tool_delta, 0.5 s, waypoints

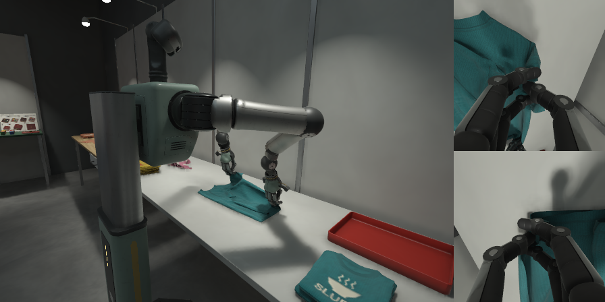R 259 488 1030, 26 94 24, -70 35 -62, 0, tips 0 0 141, 23 -7 141, 0 15 148, -23 -8 142. L 34 417 1276, 24 95 21, 71 -32 63, 0, tips 0 -1 141, 23 7 141, 0 -16 149, -23 8 142. Base. Camera 533, 0 22 98, 100 -1 0

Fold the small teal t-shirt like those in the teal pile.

R501510499513500500500t500512492i500499500m500482493r500499499 L499445501485504491500t500486491i500500500m500520492r500501499 B500500500
